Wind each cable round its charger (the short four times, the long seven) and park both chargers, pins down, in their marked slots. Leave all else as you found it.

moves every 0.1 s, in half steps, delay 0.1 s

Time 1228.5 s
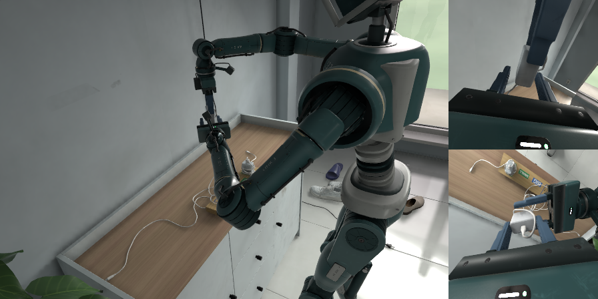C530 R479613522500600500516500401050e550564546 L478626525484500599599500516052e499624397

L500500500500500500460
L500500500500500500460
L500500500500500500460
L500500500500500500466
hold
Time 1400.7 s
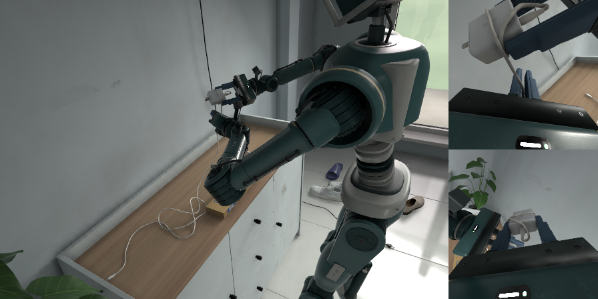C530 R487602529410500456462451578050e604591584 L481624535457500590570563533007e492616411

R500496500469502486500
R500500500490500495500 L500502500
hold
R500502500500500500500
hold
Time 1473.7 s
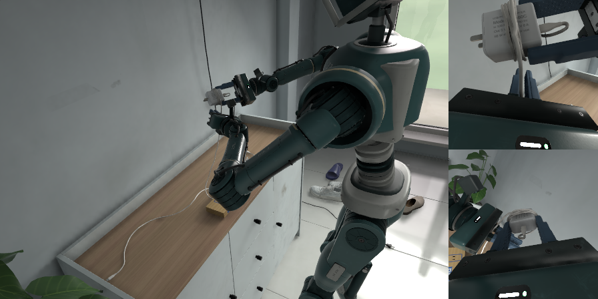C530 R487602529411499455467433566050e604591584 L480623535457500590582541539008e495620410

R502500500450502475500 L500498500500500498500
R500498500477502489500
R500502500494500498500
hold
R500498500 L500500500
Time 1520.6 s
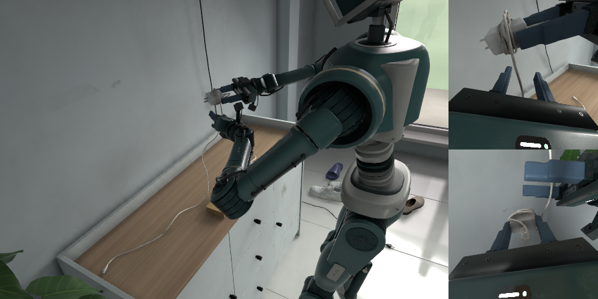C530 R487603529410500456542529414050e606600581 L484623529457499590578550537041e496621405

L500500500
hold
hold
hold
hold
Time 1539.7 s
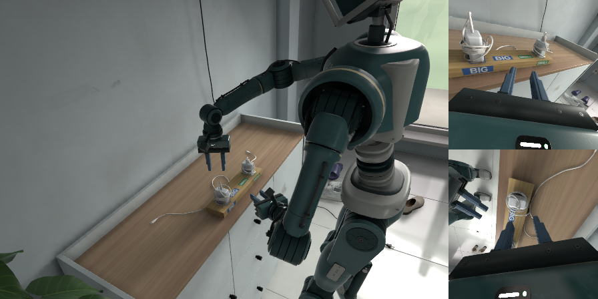C530 R480661498500600500400500502036e545588531 L517691491458517589591500543030e527638382

R490542529500408500500e501522490
R493556520500410500500e501534482
R495558514500420500500
R496556508500432500500
R498546506500448500500
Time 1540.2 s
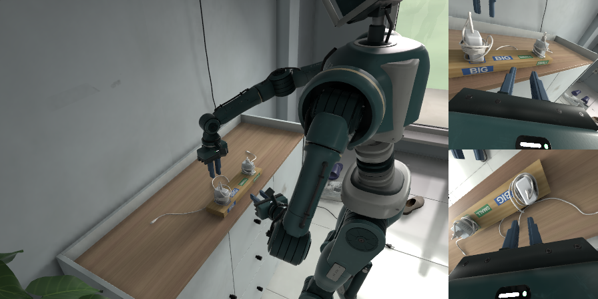C530 R478674504500600500429500430019e545595528 L517691491458517589591500543030e527638382

R498534504500462500500
R498516502500480500500
hold
R500500500
hold
R500504502
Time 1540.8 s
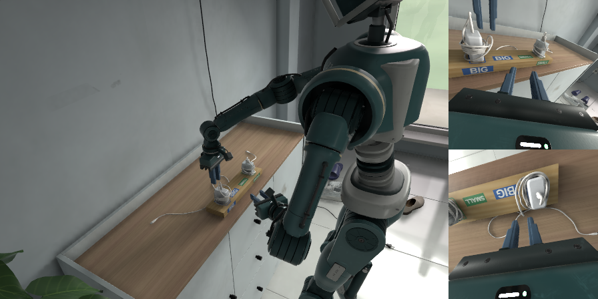C530 R478680505500600500447500415019e546599523 L517691491458517589591500543030e527638382

R502518500
R502532500
R500540500
R500536498
R500518498
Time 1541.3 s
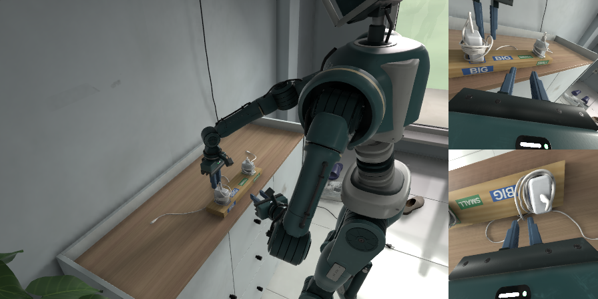C530 R478687505500600500447500415019e546603517 L517691491458517589591500543030e527638382

R500504500
hold
hold
hold
hold
R500504500e500502500 L500504500
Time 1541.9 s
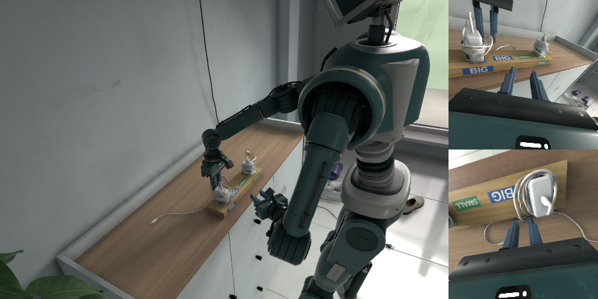C530 R478689505500600500447500415019e547604514 L517691491458517589591500543030e527638382

R500516500e500514500 L500514500e500514500
R498524500e500524500 L500524500e500524500
R500524500e500524500 L500524500e500524500
R500512500e500512502 Le500512500
R500502500 L500502500
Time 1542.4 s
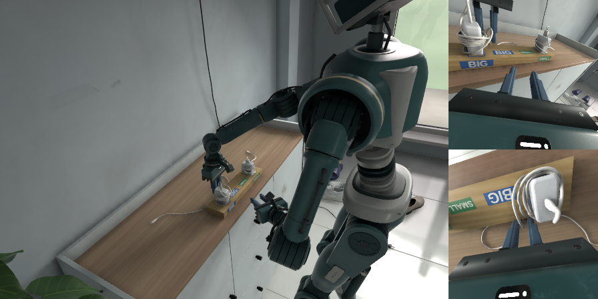C530 R478693505500600500447500415019e547609514 L517695491458517589591500542030e527643382

hold
hold
hold
R500500500500500500481
hold
hold
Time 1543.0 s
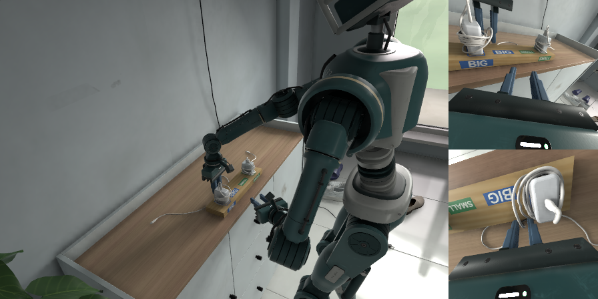C530 R478693505500600500447500415015e547609513 L517695491458517589591500543030e527643382

hold
hold
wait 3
R500500502500502500500
R502500506500506500500
R503500512500508500500
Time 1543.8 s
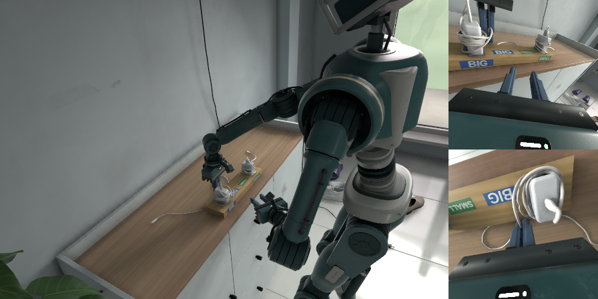C530 R478693505500600500446500416003e547609513 L517695491458517589591500543030e527643382

R503500514500510500500
R503500510500510500500
R505500510500508500500
R505500512500510500500
R503502514500510500500
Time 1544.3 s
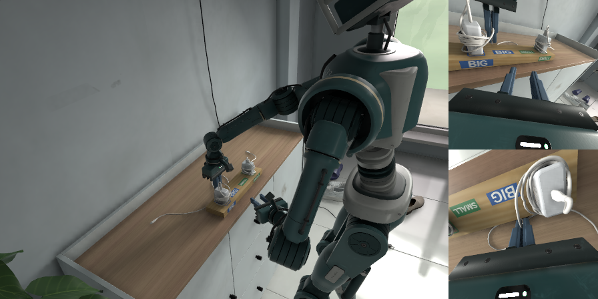C530 R479693508500600500439500421003e547609519 L517695491458517589591500542030e527643382

R503502512500510500500
R503500510500512500500
R503500510500512500500
R505502512500512500500
R505502510500512500500
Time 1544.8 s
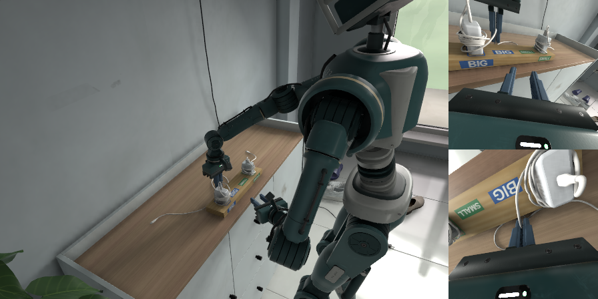C530 R480693512500600500430500429003e548609524 L517695491458517589591500542030e527643382

R503502510500512500500
R503502512500512500500
R505502512500512500500
R505502510500512500500
R503504510500514500500
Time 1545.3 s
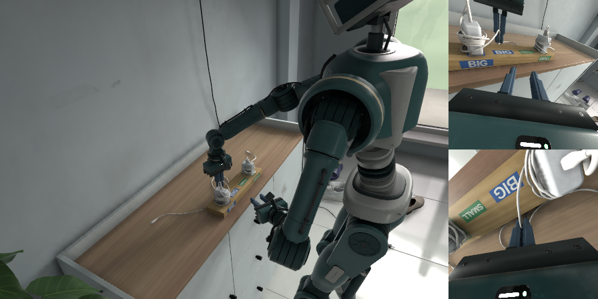C530 R481694514500600500423500436003e549609526 L517695491458517589591500542030e527643382

R503504512500514500500
R505504512500512500500
R505502510500512500500
R505502510500514500500
R505504510500514500500
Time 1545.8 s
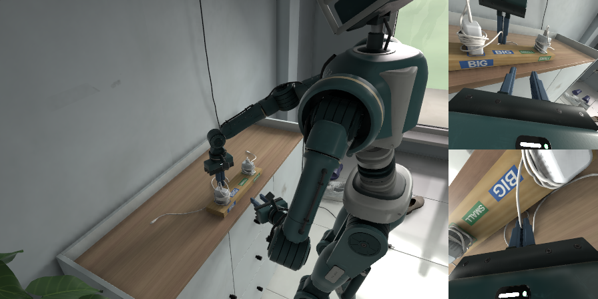C530 R482695517500600500416500446003e549609529 L517695491458517589591500542030e527643382

R505504510500514500500
R505504510500512500500
R505502510500512500500
R505504510500514500500
R505504510500514500500
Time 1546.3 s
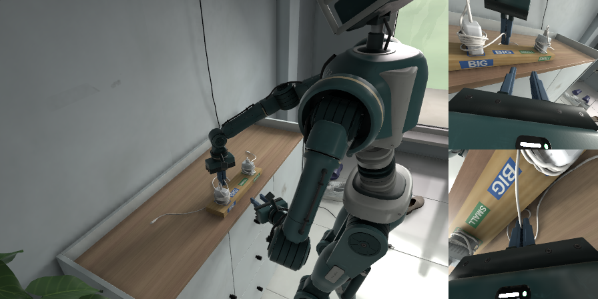C530 R483696520500600500409500458003e550610532 L517695491458517589591500543030e527643382

R505502510500512500500
R505502512500510500500e498494508
R505502512500510500500
R505502512500510500500
R505502512500510498500
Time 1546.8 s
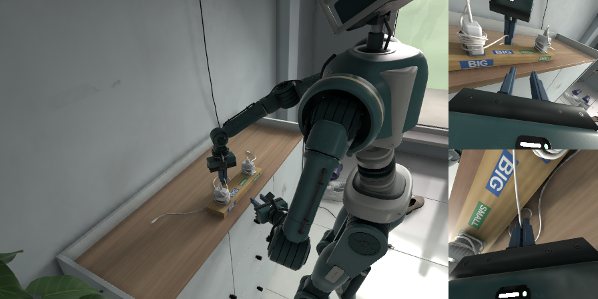C530 R484696523499600500405499468003e551609534 L517695491458517589591500543030e527643382

R505502512500510500500
R505502512500508500500
R505500514500508500500
R505500514500508500500
R503500512500506500500
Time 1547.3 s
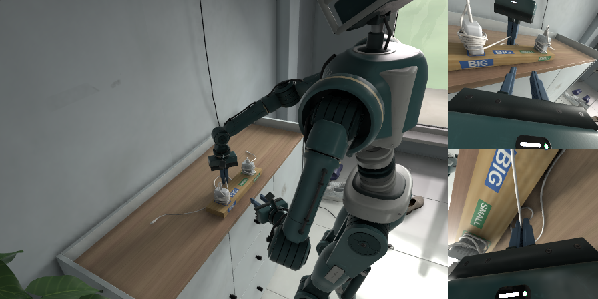C530 R485697525500600499403500477003e552609537 L517695491458517589591500543030e527643382

hold
hold
hold
R500500500502500500512
R500498496502500500519
